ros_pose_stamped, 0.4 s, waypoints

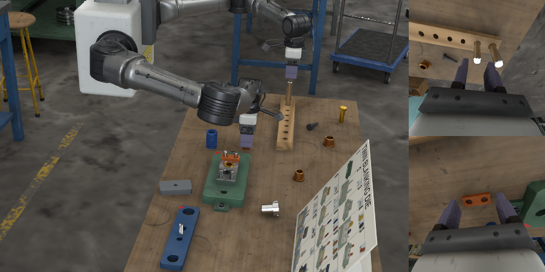R 447 -76 31, 0 0 -100, 3 -100 0, 72. L 570 191 161, 0 0 -100, 0 100 0, 34. Base. Camera 547 -1825 1003, -12 87 -49, 99 15 3
right_pose: {position: {x: 0.4470, y: -0.0757, z: 0.0308}, orientation: {x: 1.000, y: 0.016, z: 0.002, w: 0.001}}
right_gripper: {position: 0.0717}
left_pose: {position: {x: 0.5704, y: 0.1913, z: 0.1605}, orientation: {x: 0.000, y: -1.000, z: 0.002, w: 0.002}}
left_gripper: {position: 0.0336}
base: {forward: 0.0000, left: 0.0000, turn_left: 0.000}

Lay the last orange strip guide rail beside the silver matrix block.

right_pose: {position: {x: 0.4470, y: -0.0756, z: 0.0143}, orientation: {x: 1.000, y: 0.016, z: 0.003, w: 0.000}}
right_gripper: {position: 0.0317}
left_pose: {position: {x: 0.5703, y: 0.1915, z: 0.1606}, orientation: {x: 0.000, y: -1.000, z: 0.000, w: 0.000}}
base: {forward: 0.0006, left: 0.0000, turn_left: 0.000}
